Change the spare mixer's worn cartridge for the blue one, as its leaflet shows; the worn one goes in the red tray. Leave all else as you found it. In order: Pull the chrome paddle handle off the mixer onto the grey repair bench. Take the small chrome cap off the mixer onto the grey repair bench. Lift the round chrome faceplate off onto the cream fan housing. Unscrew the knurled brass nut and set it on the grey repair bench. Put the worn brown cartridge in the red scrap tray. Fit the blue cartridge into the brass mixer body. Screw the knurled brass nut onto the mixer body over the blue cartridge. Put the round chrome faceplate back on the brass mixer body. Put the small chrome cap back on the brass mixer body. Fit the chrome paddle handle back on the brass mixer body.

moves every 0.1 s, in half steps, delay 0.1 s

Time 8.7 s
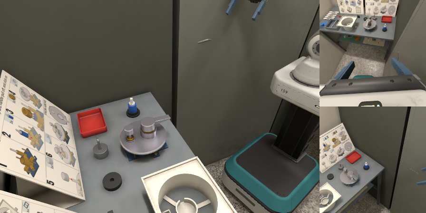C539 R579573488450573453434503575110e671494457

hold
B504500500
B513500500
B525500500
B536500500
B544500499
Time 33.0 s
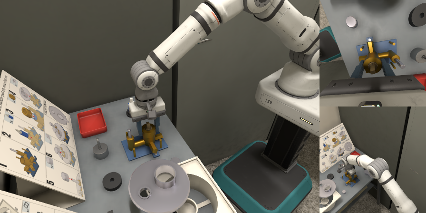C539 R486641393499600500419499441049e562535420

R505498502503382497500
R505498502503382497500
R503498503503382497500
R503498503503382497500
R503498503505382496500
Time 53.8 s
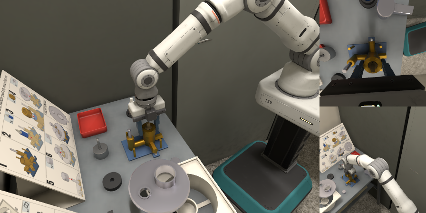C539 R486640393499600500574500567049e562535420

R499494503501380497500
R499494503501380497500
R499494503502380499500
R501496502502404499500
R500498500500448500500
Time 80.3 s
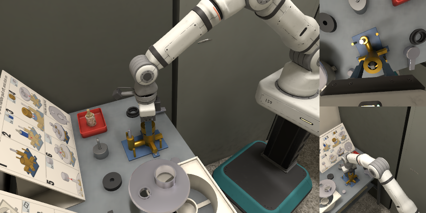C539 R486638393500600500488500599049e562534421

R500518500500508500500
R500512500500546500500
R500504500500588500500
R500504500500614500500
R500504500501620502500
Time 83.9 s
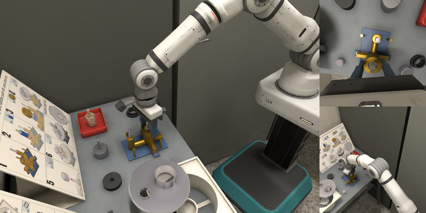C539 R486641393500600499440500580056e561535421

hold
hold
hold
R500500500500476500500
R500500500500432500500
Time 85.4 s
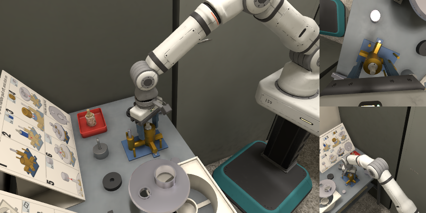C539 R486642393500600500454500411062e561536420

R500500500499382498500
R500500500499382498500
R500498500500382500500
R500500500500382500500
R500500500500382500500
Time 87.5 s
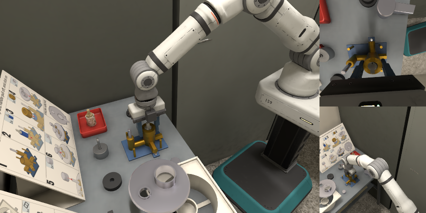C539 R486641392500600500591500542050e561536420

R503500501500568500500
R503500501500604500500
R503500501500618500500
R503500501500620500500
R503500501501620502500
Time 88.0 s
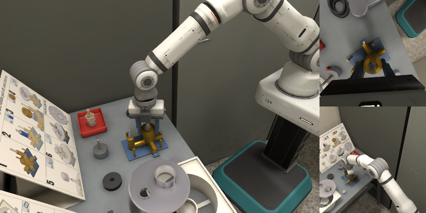C539 R486642392500600500596500474050e561536420

R503500501501620502500
R503500501501620502500
R503500501501620502500
R503500501501620502500
R503500501501620502500
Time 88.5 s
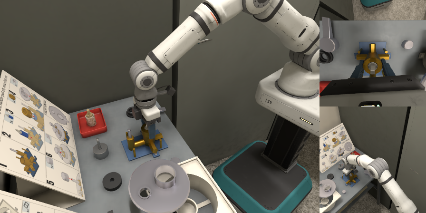C539 R486642393500600499518499402050e561536421

R503500501502620499500
R503500501502620499500
R503500501502620499500
R503500501502618499500
R502500499502618499500
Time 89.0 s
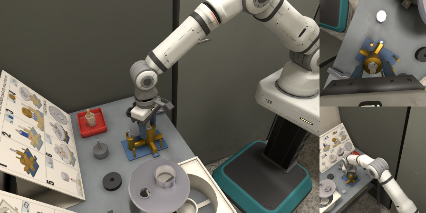C539 R486642393500600499432499426050e561536421

R502500499502618499500
R502500499502618499500
R502500499502618499500
R502500499500618500500
R502500499500618500500
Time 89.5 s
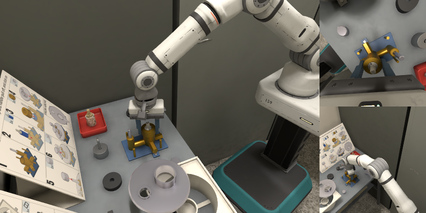C539 R486642393500600500402500519050e561536420

R502500499500618500500
R502500499500594500500
R502500499500552500500
hold
hold
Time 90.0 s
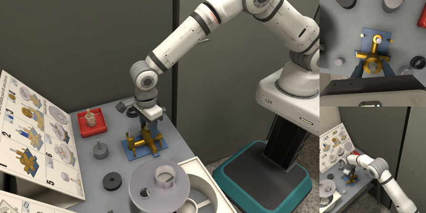C539 R486642393500600499440501580050e561536420

hold
R502500499500498500512
hold
hold
hold
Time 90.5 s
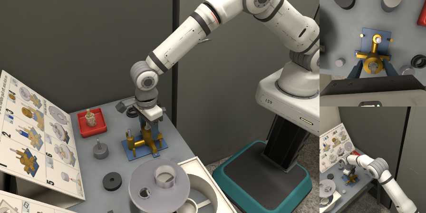C539 R486642393500600499440500580062e561536420

R498500501500476500500
R498500501500432500500
R500500500500398500500
R501498502500384500500
R500498500500382500500
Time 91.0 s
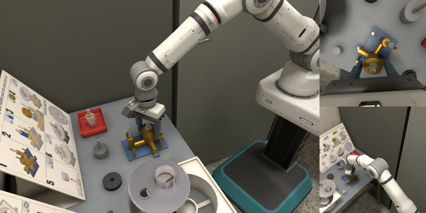C539 R486642393500600500406500533062e561536420

R500500500500382500500
R500500500500382500500
R501500502500382500500
R501498502499382498500
R500500500501382497500
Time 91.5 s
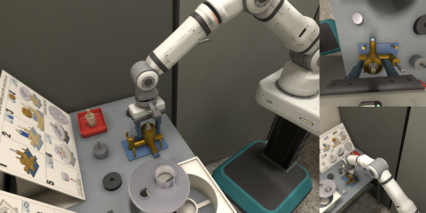C539 R486642393500600500430500429062e561536421

R500500500502382499500
R502500499500382500500
R500498500500382500500
R500498500499382498500
R500500500499382498500
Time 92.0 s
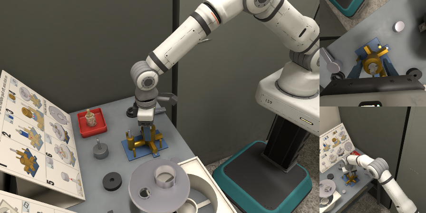C539 R486642393500600500514500401062e561536420

R500500500499382498500
R501500502500382500500
R500500500500382500500
R500500500500382500500
R500498500500382500500
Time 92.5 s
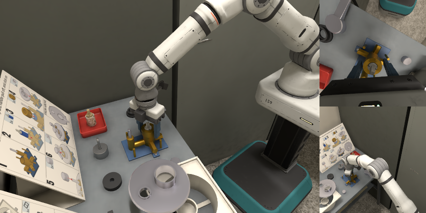C539 R486642393500600500592500460062e561536420

R500500500500382500500
R502498499500382500500
R500500500500406500500
R500500500500448500500
hold
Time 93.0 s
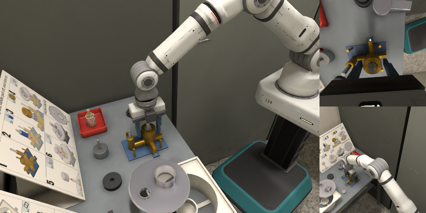C539 R486642393500600500591500542062e561536420

hold
R501498502500502500460
R501498502500502500460
R500498500500500500460
hold
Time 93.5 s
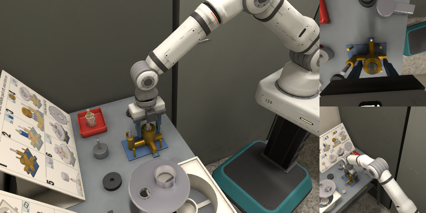C539 R486642393500600500591500541049e561536420

R500500500500500500460
R503500501500500500490
R503500501500524500490
R503500501500568500490
R503500501500604500500
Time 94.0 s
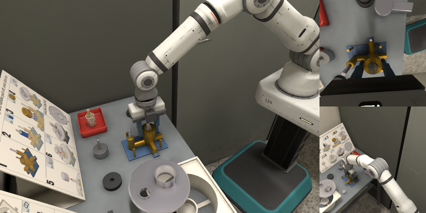C539 R486642393500600500599500514049e561536420

R503500501500618500500
R503500501500620500500
R503500501500620500500
R503500501501620502500
R503500501501618502500
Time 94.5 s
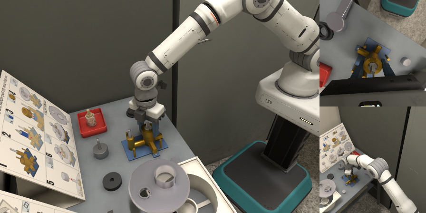C539 R486642393500600499564500423049e561536420

R503500501501618502500
R503500501501620502500
R503500501501620502500
R503500501503620501500
R503500501502620499500
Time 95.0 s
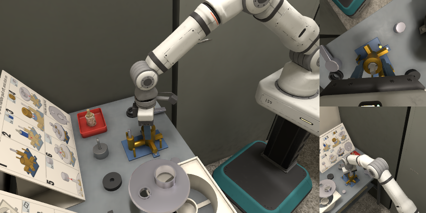C539 R486642393500600499478499403049e561536421

R503500501502620499500
R503500501502620499500
R503500501502618499500
R503500501502618499500
R503500501502618499500
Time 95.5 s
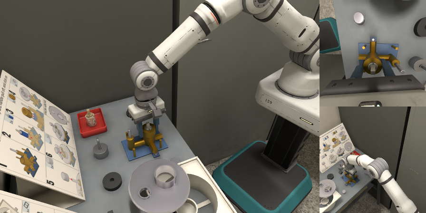C539 R486642393500600499405500469049e561536420

R503500501502618499500
R502500499500618500500
R502500499500618500500
R502500499500618500500
R502500499500594500500
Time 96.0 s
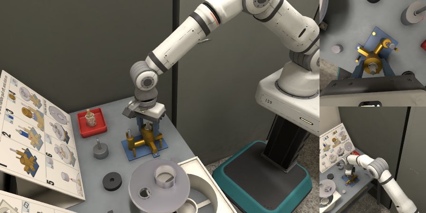C539 R486642393500600499430500571049e561536420

R502500499502552499500
hold
hold
hold
R502500499500500500513
hold
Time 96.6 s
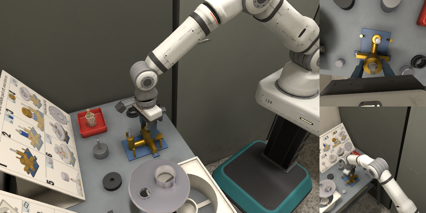C539 R486642393500600499441501580052e561536420

hold
hold
R501500502502474499500
R501500502500430500500
R500500500500396500500
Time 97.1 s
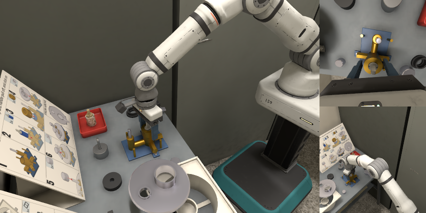C539 R486642393500600500432500573062e561536420

R500498500500384500500
R500498500500382500500
R500500500500382500500
R501500502500382500500
R500500500499382498500
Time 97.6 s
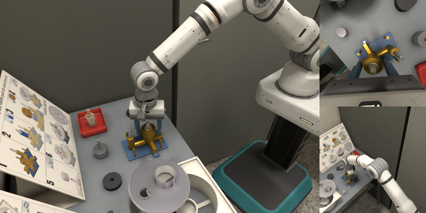C539 R486642393500600500404500472062e561536420

R500498500499382498500
R498500501500382500500
R500500500500382500500
R500500500500382500500
R500498500502382499500
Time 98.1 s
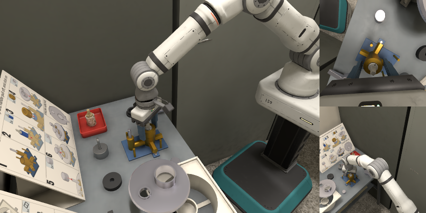C539 R486642393500600500464500407062e561536420

R501500502502382499500
R502498499499382498500
R500500500499382498500
R500500500500382500500
R500500500500382500500
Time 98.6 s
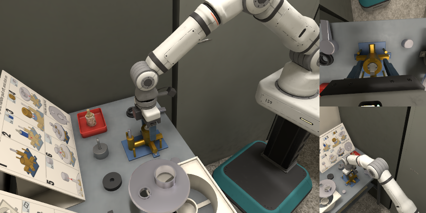C539 R486642393500600500561500420062e561536420

R500498500500382500500
R501498502500382500500
R501500502500382500500
R500500500500382500500
R500500500500406500500
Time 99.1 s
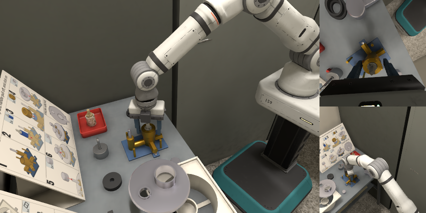C539 R486642393500600500598500520062e561536420

R500500500502450499500
hold
R500500500500498500500
R500500500500500500460
R500498500500500500460
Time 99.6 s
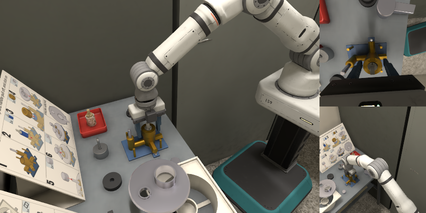C539 R486642393500600500591500542062e561536420

R500498500500500500460
R502500499500500500460
R503500501500502500490
R503500501500500500490
R503500501500524500490
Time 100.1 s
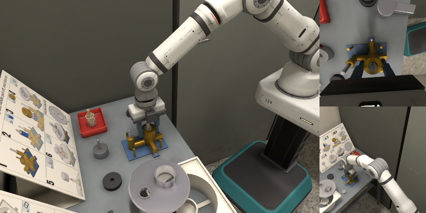C539 R486642393500600500591500541049e561536420

R503500501500568500500
R503500501500604500500
R503500501500618500500
R503500501501620502500
R503500501501620502500
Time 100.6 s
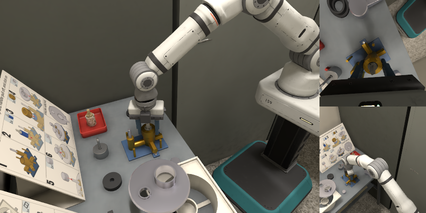C539 R486642392500600500593500464049e561536420

R503500501501620502500
R503500501501620502500
R503500501501620502500
R503500501501620502500
R503500501501620502500
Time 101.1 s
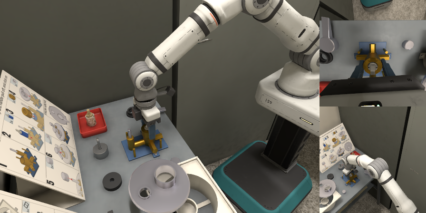C539 R486642393500600499518499402049e561536420

R503500501501620502500
R503500501503620501500
R503500501502620499500
R503500501502620499500
R502500499500618500500
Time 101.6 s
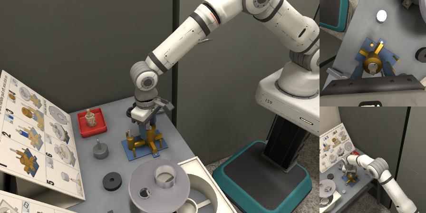C539 R486642393500600499425499434049e561536420

R502500499500618500500
R502500499500618500500
R502500499500618500500
R502500499500618500500
R502500499500618500500
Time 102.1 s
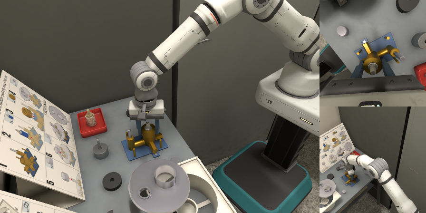C539 R486642393500600499404500529049e561536420

R502500499500620500500
R502500499500594500500
R502500499500552500500
hold
hold
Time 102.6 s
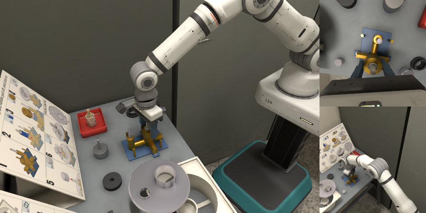C539 R486642393500600499439500579049e561536420

hold
R502500499500502500517
hold
hold
hold
hold
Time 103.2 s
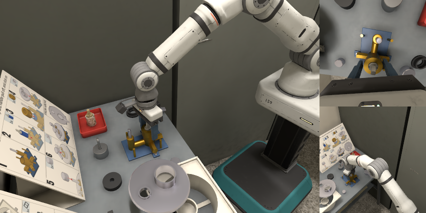C539 R486642392500600500440500580066e561536420

hold
R501490502
R501472502
R500450500
R500428500
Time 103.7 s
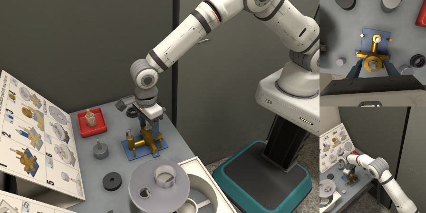C539 R486636393500600499440500580066e563534421

R501426493495498502514
R504438480481494506500
R510458465468488508500
R514470454465486509500
R517476444466486513500
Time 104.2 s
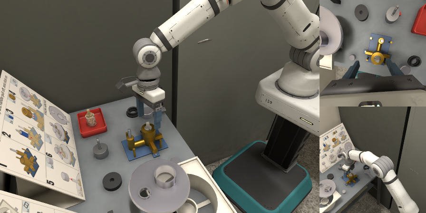C539 R488624387496598482434511575080e569525424

R519480439467486515500
R521484434466486517500
R523486428467486519500
R527488422469488525500
R529488417473490528500
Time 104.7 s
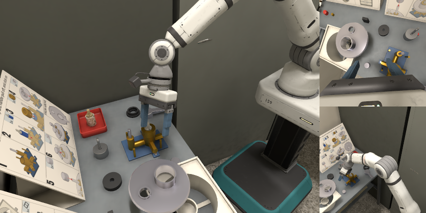C539 R493620369485588455424519562080e576519424

R531494412478492530500
R533498402484492533500
R533510406491494533500
R528518422498498529500
R518522448503500521500
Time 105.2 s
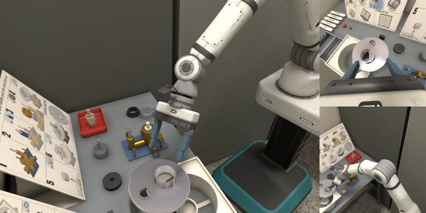C539 R501621348466575444417504556080e583517416

R510512474
hold
R500498500500500500500
hold
hold
